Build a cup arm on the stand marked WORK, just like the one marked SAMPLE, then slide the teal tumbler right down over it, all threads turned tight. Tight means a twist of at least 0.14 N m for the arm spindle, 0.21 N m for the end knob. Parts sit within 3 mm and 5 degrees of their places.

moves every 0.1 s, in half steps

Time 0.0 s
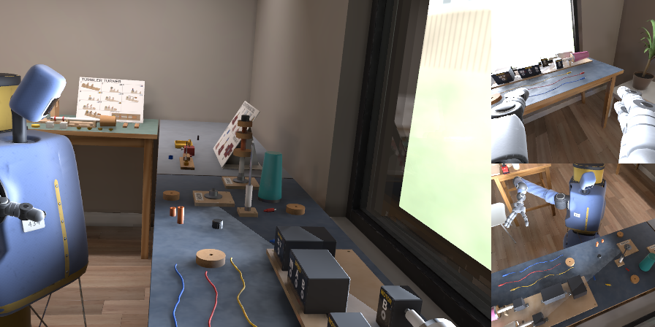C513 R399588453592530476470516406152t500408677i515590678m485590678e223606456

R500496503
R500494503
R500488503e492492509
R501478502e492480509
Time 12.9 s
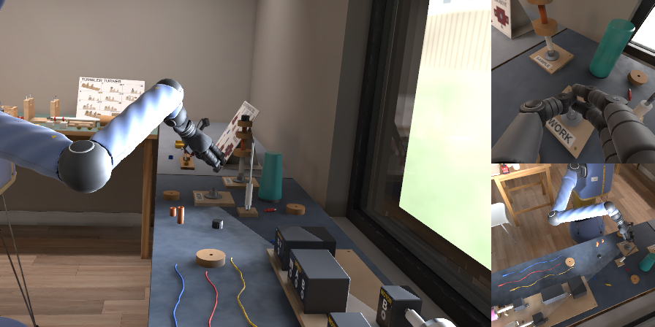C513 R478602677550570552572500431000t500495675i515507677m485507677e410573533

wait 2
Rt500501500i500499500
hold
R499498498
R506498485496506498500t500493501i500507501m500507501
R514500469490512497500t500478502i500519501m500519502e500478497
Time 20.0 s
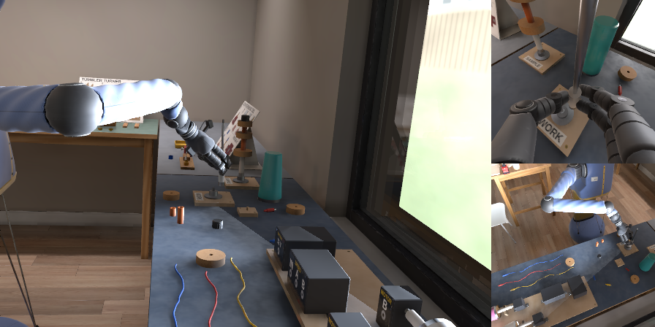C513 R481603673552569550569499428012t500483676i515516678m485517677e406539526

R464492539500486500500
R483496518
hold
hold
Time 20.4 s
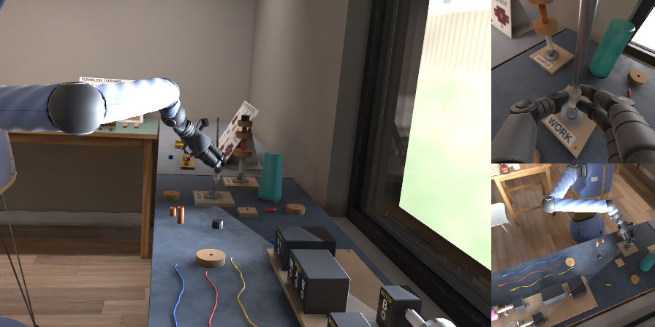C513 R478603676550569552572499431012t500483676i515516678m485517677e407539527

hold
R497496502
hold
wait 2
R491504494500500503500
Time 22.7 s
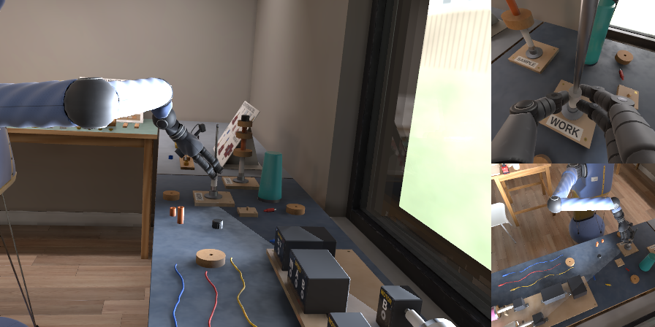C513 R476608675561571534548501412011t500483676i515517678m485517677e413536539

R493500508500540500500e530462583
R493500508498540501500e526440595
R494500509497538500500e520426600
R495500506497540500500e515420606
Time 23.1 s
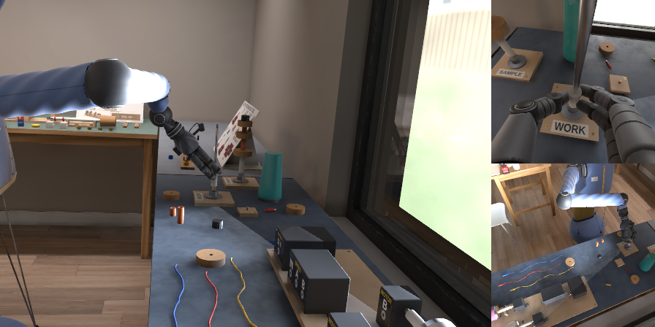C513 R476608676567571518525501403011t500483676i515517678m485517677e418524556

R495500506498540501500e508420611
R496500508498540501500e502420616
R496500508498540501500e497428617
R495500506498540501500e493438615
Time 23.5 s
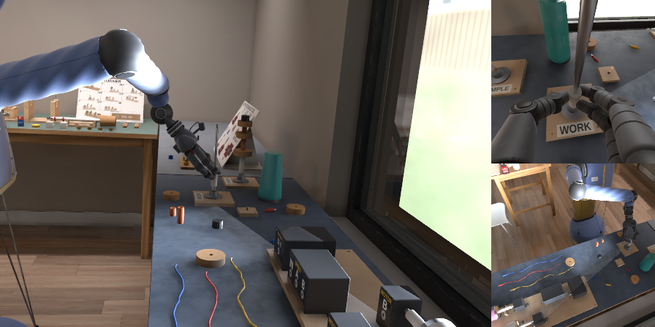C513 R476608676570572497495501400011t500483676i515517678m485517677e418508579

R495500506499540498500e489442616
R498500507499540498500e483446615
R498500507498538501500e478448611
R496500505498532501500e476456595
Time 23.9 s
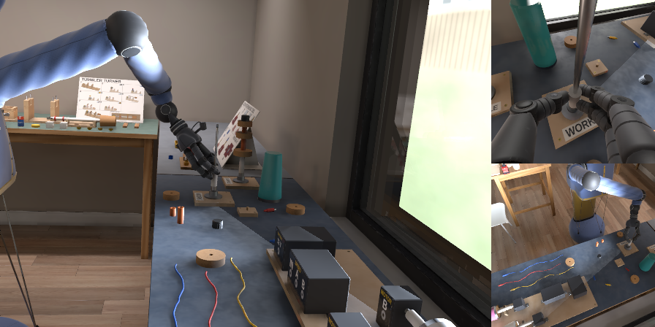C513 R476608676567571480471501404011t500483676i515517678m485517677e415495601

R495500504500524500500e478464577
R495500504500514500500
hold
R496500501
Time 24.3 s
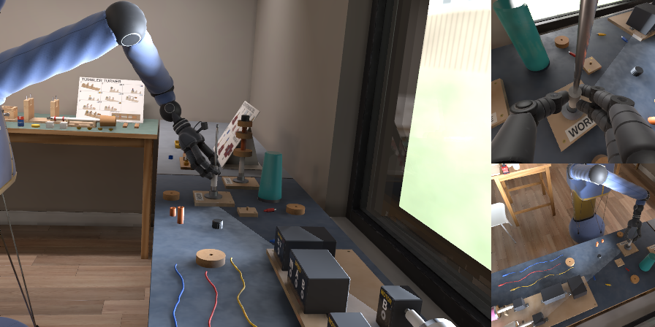C513 R476608677564571470458500409011t500483676i515517678m485516677e411490611

hold
Rt500512496i500488496m500491497
Rt500504499i500496499m500497499
Rt500499500i500501500m500501500
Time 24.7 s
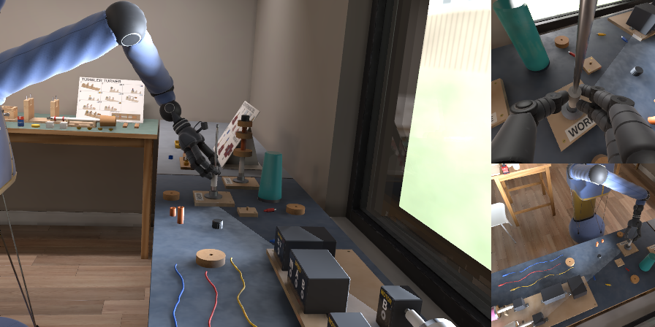C513 R476608677564571470458500409013t500482677i515517679m485517677e411490611

Rt500498500i500502500m500502500
Rt500497500i500503500m500504500
Rt500497499i500504499m500505500
Rt500492499i500508499m500507500
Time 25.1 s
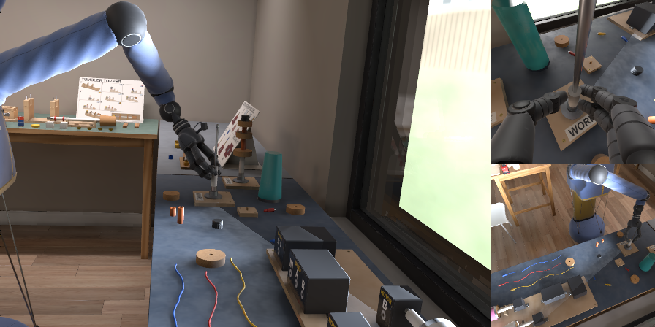C513 R476608677563571470458500409020t500478676i515521678m485521677e412490611

Rt500494500i500506500m500505501
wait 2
Rm500501500
hold
R497496502500498500500e498496501
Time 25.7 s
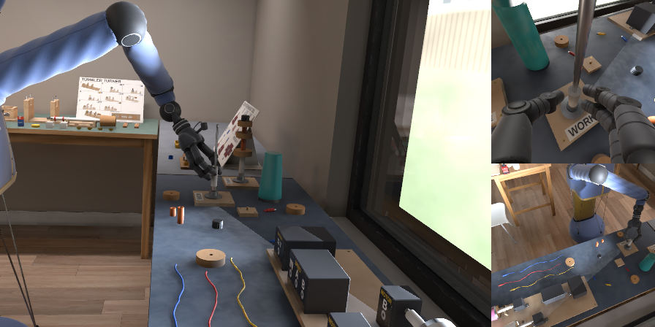C513 R476608677563571470457500409030t500473676i515526678m485525678e412490611

R493484500500484500500e487472480
R489470498500468503500e484464439
R485458494501452504500e485468389
R486450491502442506500e483476350
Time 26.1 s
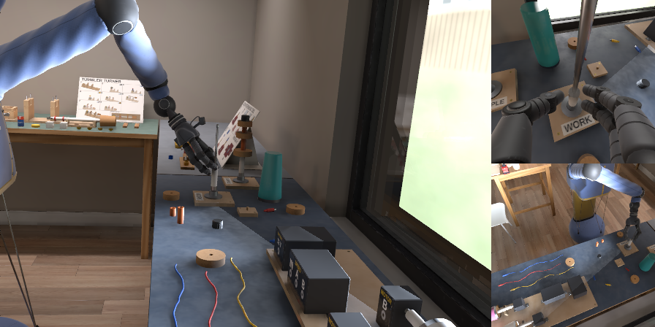C513 R474602676567573487481499402031t500473676i515526678m485526678e408483600

R487446490502438509500
R492446489500436513500
R496446491499436518500
R503442490493434528500e470514363
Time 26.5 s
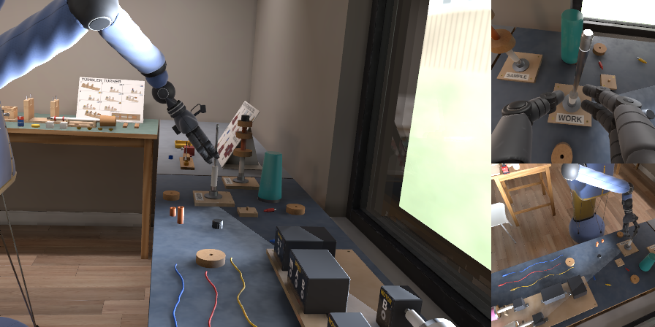C513 R473592675559580514526499403031t500473676i515526678m485526678e403481568

R506440491485434534500e472502413
R511438494475434536500e482484479
R510442497466436535500
R511446502460440533500
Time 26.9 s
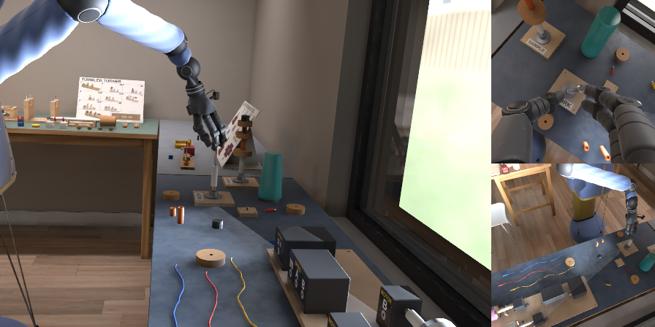C513 R475581673529594518567493426031t500473676i515526678m485526678e398477562

R512448506459446528500
R509456508464458525500e503468628
R504468509473470518500
R501484504484484509500
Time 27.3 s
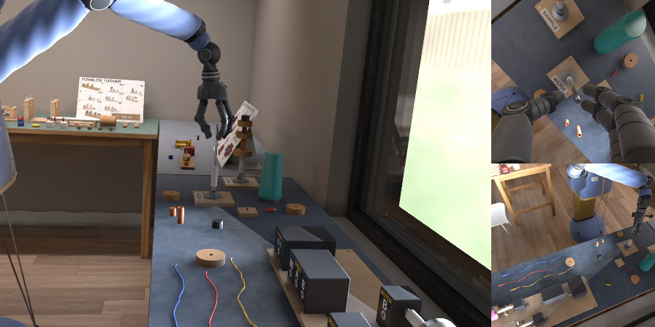C513 R476574674512599502586491450031t500473676i515526678m485526678e397469584

R498492501492494503500
hold
hold
hold
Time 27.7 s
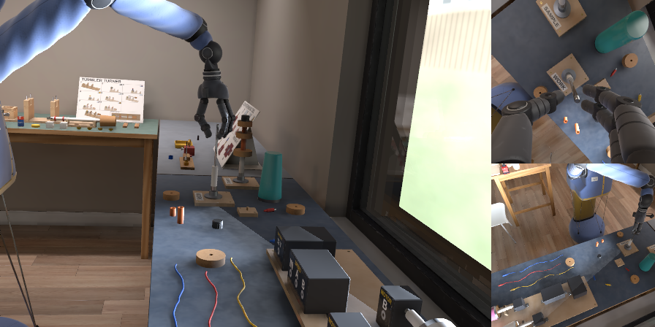C513 R476573674511599500586491451031t500473676i515526678m485526678e397468588

hold
Rt500502500i500497500m500498500
R500496503t500505500i500494500m500495500
hold
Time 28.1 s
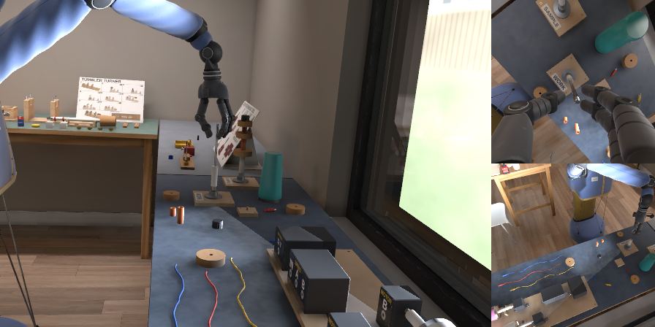C513 R476573674511599500586491451025t500476676i515522678m485523678e397468588

R500498503500502500500t500505500i500494500m500495500
Rt500505500i500494500m500495500
Rt500505500i500494500m500495500
Rt500505500i500494500m500495500
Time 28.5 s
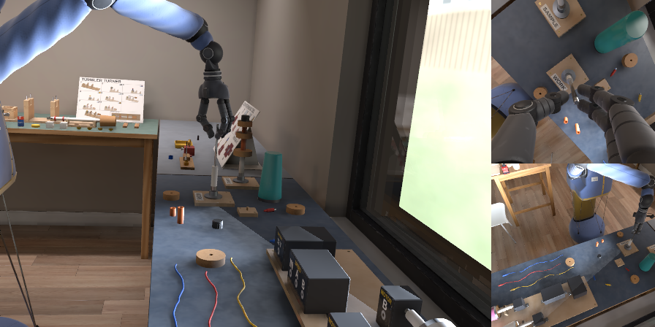C513 R477573674511599500586491450012t500482676i515516678m485517678e397468589

Rt500505500i500494499m500495500
R498496501500502500500t500505500i500494499m500495500
Rt500505500i500494500m500495500
Rt500505500i500499500m500495500
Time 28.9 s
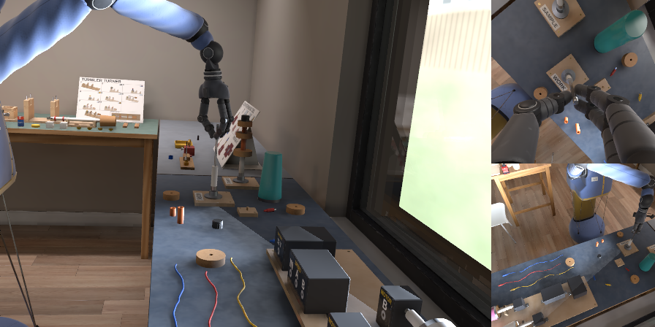C513 R477573674511599500586491449002t500487677i515511679m485512678e397468589

R497498502t500499500i500501500m500495500
R497498502499502498500t500501500i500498499m500499500
R497498502499506498500t500511495i500488496m500493497
R497498502500524500500t500522488i500480491m500486492
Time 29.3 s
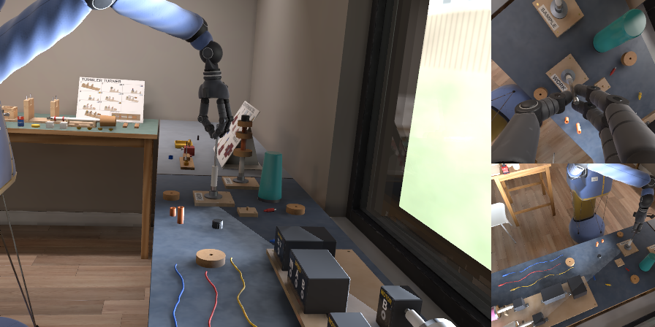C513 R477573674511599500584490446000t500489676i515510678m485506677e397468589

R495498504500546500500t500529483i500475488m500480489
R495496506500576500500t500526485m500485492
R494496509500600500500
R496496511500610500500i500476488
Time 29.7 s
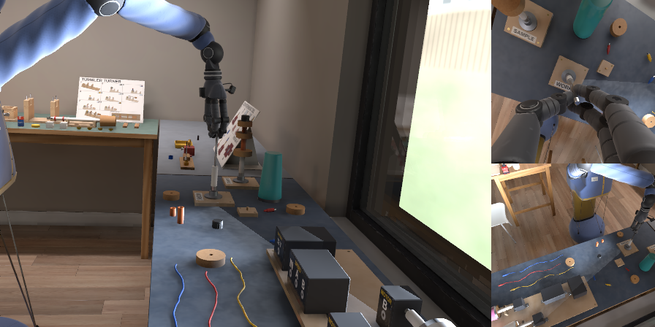C513 R476574675509599494540491409000t500491675i515509678m485501674e400472593

R497496510500616500500
R499496508500614500500e520526550
R499496508498612501500e508512554
R500496507498612501500e501502554
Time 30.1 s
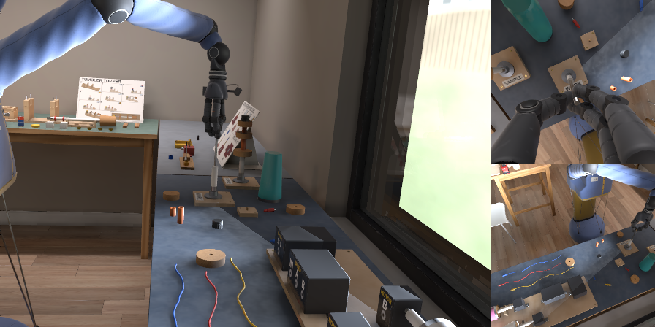C513 R476574677502599490469491405000t500491675i515509678m485501674e404476601

R502496509500610500500e500502547
R502496506499608498500e500506537
R504496505499606498500e503510528
R504496505500606500500e506512518
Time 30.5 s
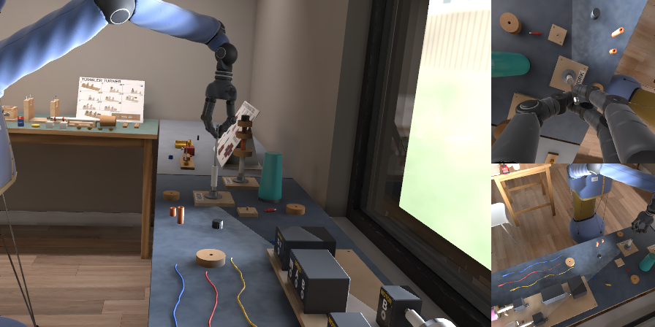C513 R478574678493599491407491464000t500491675i515509678m485500674e403476608

R502496503500602500500e509516506
R501496502500600500500i500475487e512518493
R503496500502598499500e516522481
R503496500502596499500e517524472
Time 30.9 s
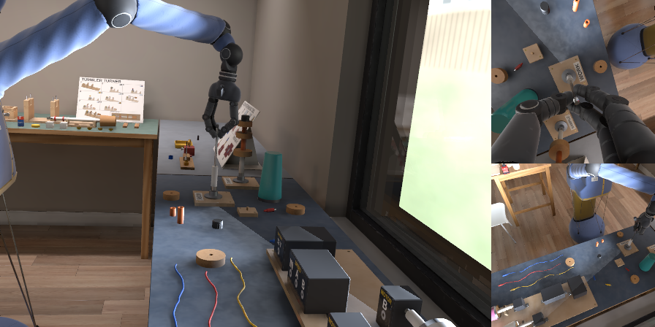C513 R479574677489599498407491535000t500491675i515509678m485500674e405478606

R502496499502594499500
R500496500502594499500e519526458
R499496498503594500500
R499496498502594499500e516528455
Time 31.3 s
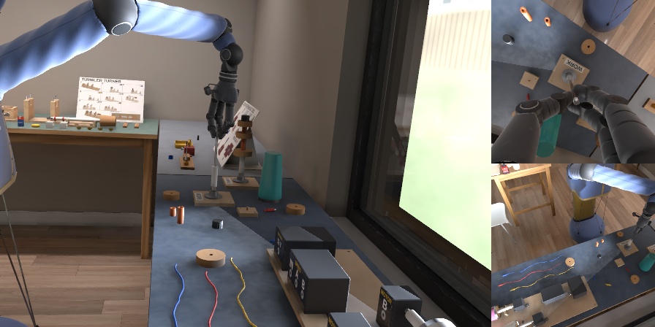C513 R480574676490599504443491582000t500491675i515509678m485500674e408483596

R499496498500592500500
R497496500502592499500
R497496500503590500500e512528453
R496496498503590500500
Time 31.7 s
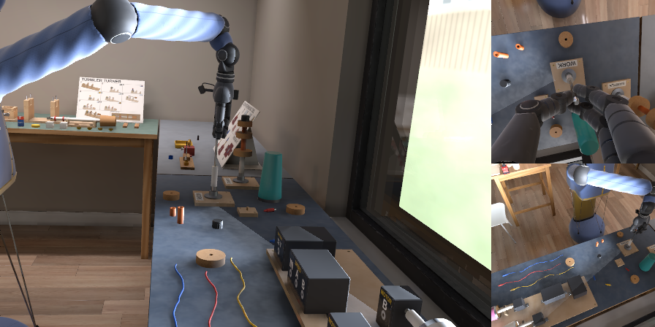C513 R480574675495599509513491599000t500491675i515509678m485500673e410488586

R494496499502588499500e506520465
R494496499502588499500
R493494500502590499500e505514476
R494496502502590499500e502508483
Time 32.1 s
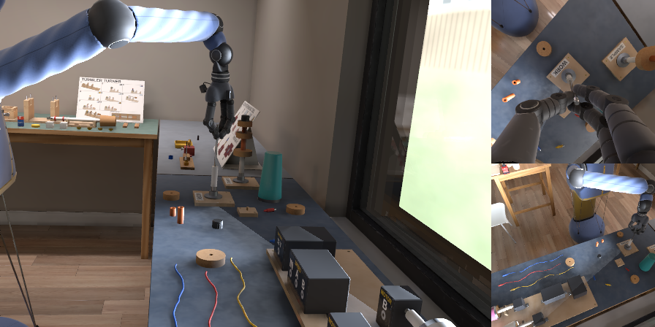C513 R479574674502599510571491570000t500491675i515509678m485500673e411491579

R494496502502588499500e501502492
R492494503502590499500e500498500
R492496503500592500500e498494504
R492496503500586500500e491480512
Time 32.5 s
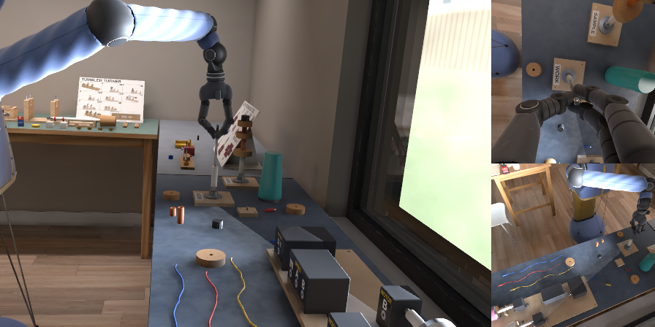C513 R478574674508599506599491513000t500491675i515509678m485500673e410490578

R494496505502576499500e480458520
R495496504500554497500e477456520
R497494502499524498500
R498494501500506500500
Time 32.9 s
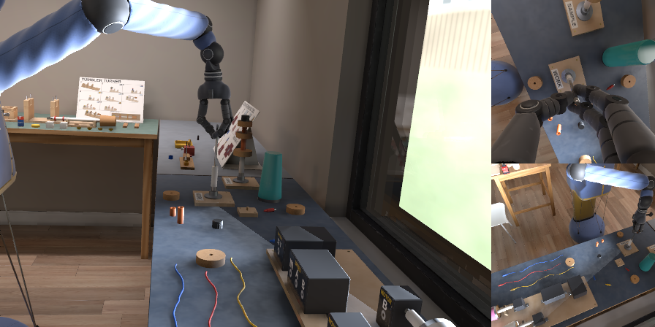C513 R477574674510599503598491482000t500491675i515509678m485500673e407483581

hold
hold
Rt500513494i500487494m500494497e498494504
R500496503499494498500t500499500i500499500m500499500e490484507
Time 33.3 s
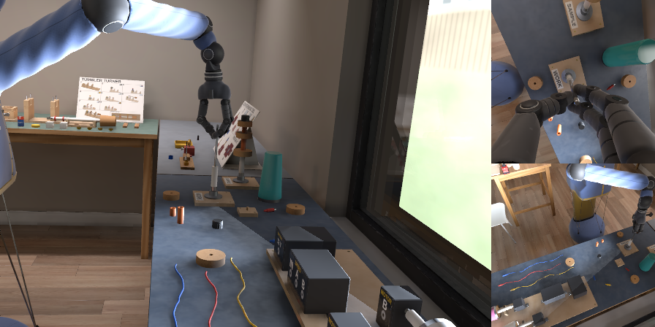C513 R477574674510599503598491482000t500490675i515509678m485500674e406482581

R501496502499474498500t500499500i500501500m500501500e485476506
R503496500500450500500t500498500i500503500m500503500
R504496499500424500500t500497500i500504500m500504500
R506498501500408500500t500495499i500506499m500509501
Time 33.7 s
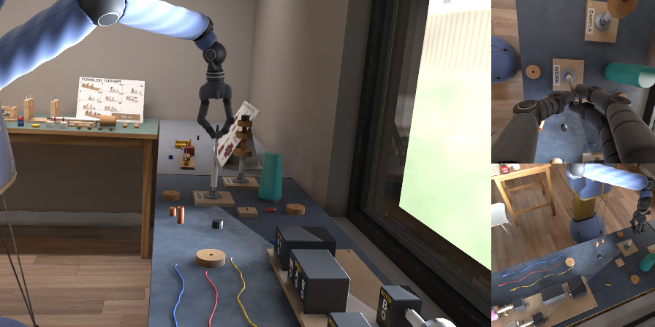C513 R478574674508599507597491523000t500486676i515513678m485503674e404478581

R505498504500402500500t500493500m500511503
R505496506500402500500t500495501m500510503
R503496508500402500500t500498501m500507503e494486525
R502496506500400500500i500501501m500505502e489480536
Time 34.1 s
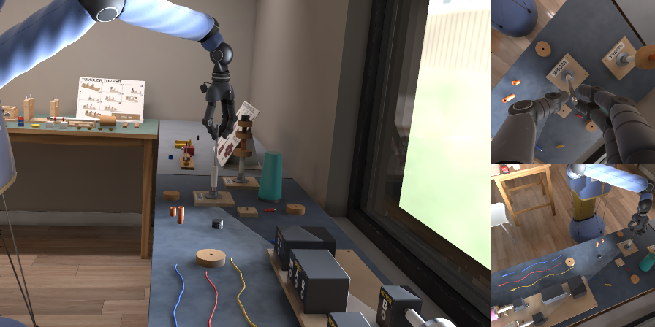C513 R480574675501599511558491581012t500481676i515517678m485514677e402476583

R502496506500400500500
R500498507500402500500e490478553
R500498510500402500500
R497498510499400498500
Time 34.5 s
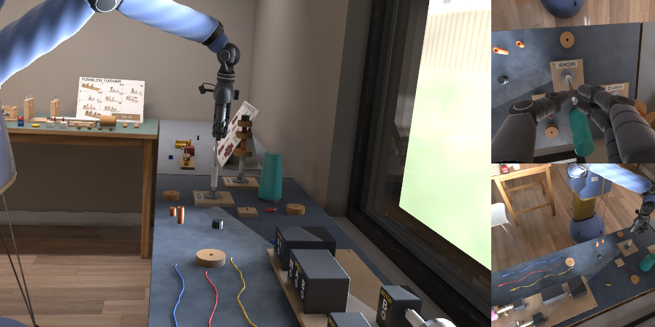C513 R480574676493599509490491599013t500481676i515518678m485517678e399470593

R497496510499398498500e478472577
R496496508500394500500e472468583
R494496509500390500500e469470586
R493496508499394498500e472476576
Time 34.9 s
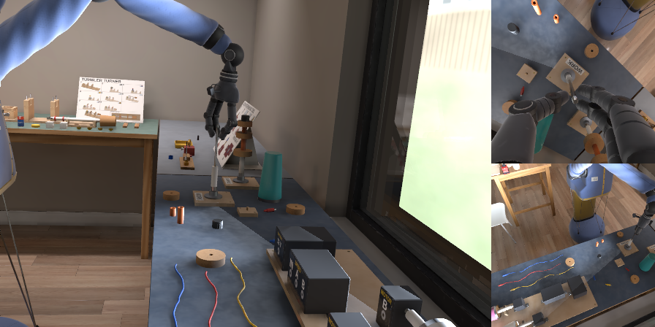C513 R479574677489599502423490563013t500481676i515518678m485517678e393462609

R492498506499404498500e485490556
R491498504500408500500e496502541
R492498503500408500500e498506531
R491498504499406498500e498502527
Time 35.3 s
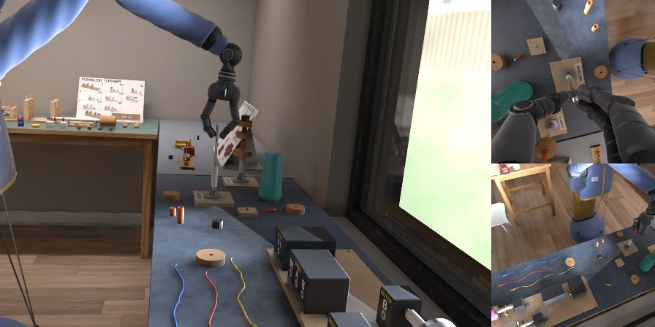C513 R478574678490599495400490501013t500481676i515518678m485517678e389460618

R490496503499404498500e494498522
R488496501499400498500e490494517
R489498498500396500500e488492511
R490498497498394501500e488488504
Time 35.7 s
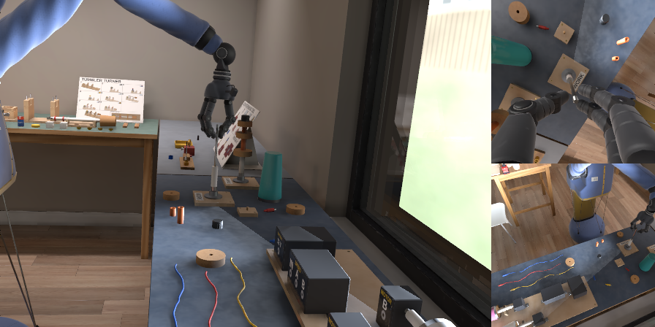C513 R477574678496599490419491441013t500481676i515518678m485517678e386458620

R492498496498392501500e489488496
R492496496499390498500e486484485
R494496495500390500500e488484477
R494496492500388500500e490486470
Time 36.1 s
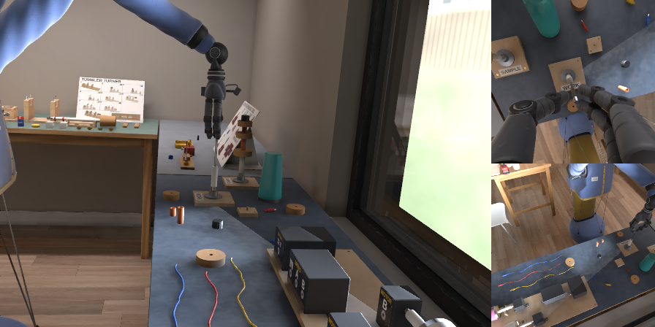C513 R476574676504599489486490401013t500481676i515518678m485517678e383453617

R497496492500390500500e492488466
R498498494500392500500e495492464
R499496496500394500500e501496462
R501496494500394500500e504500459
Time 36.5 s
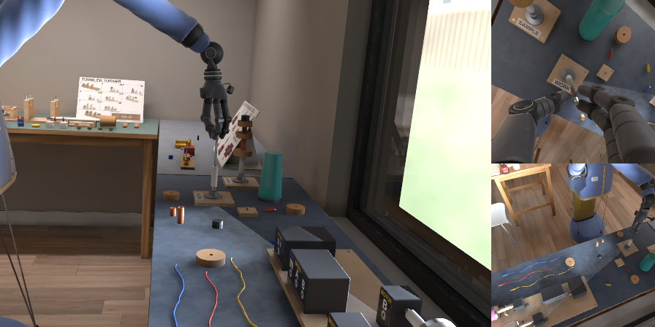C513 R476574675510599496568490427013t500481676i515518678m485517678e380450610

R501496494500398500500e507504462
R503498498500414500500e509506468
R503498500500434500500e510508477
R500498500500462500500
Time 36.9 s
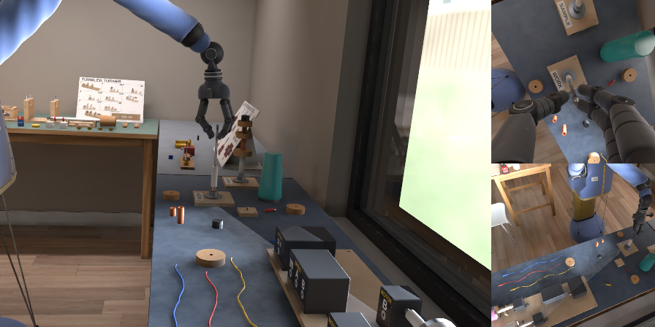C513 R477574674511599502596490475013t500481676i515518678m485517678e381450603

R498498501500486500500
R497496502
hold
Rt500503500i500495499m500496500
Rt500504500i500494499m500495500
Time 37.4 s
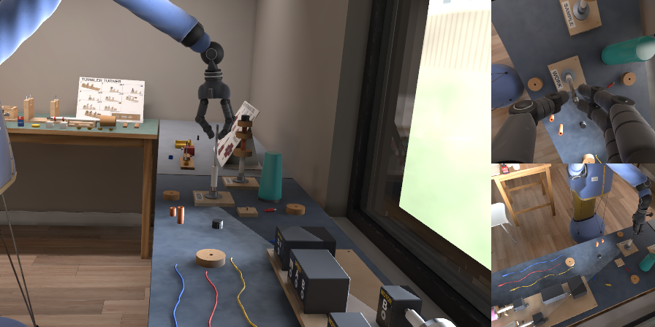C513 R477574674510599503597490478012t500482676i515517678m485516678e381450603

Rt500504500i500494500m500495500
R497498502500502500500t500504500i500496500m500495500
Rt500504500i500496500m500495500
Rt500504500i500495500m500495500
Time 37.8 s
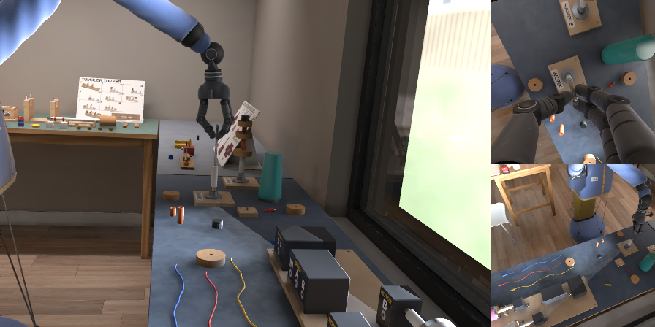C513 R477574674510599503597491477001t500487676i515511678m485510678e381450603

Rt500500499i500499500m500499500
Rt500510495i500491496m500493496
R498498501500502500500t500521489i500483491m500485492
Rt500522489i500482491m500485492
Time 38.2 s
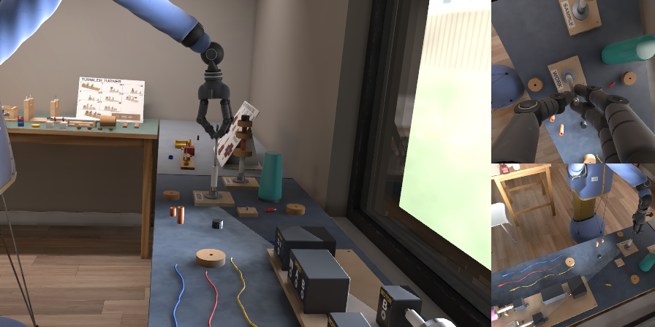C513 R477574674510599503597491476000t500490675i515509678m485503675e381450603

R498496501500506500500t500515493i500486494m500493497
R497494502500524500500t500517491i500484492m500492496
R495496504500546500500t500520490i500482491m500490495e522520493
R494496505500576500500t500521488i500480490m500489494
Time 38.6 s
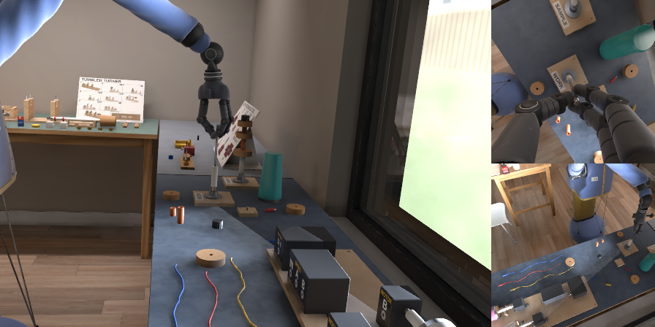C513 R477574674510599501591491460000t500491675i515509678m485501675e382452602

R494496505500598500500t500522488i500479490m500488494
R493496508499608498500t500524486i500477488m500486492
R494496509499610498500
R497496510500612500500t500525486i500477488
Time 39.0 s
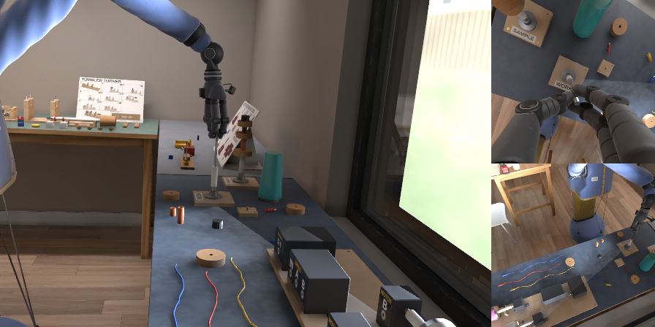C513 R476574675509599494540491409000t500491675i515509678m485500674e388457604

R497496510500610500500
R497494510498610501500
R499496508498610501500
R500496507500612500500
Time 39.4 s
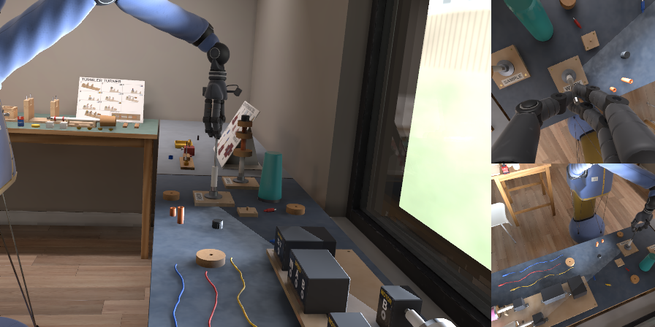C513 R476574677502599490471491405000t500491675i515509678m485500674e396466608

R500494507500610500500
R502496506500610500500
R502496506498610501500e530544513
R501496504498606501500
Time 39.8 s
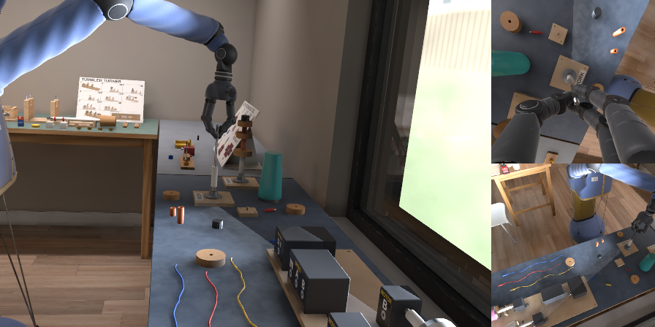C513 R478574677493599492407491464000t500491675i515509678m485500674e402474608

R502496503500602500500e524536495
R501494502500600500500e519528486
R501494502501596502500e517524480
R501496502501594502500e517524472
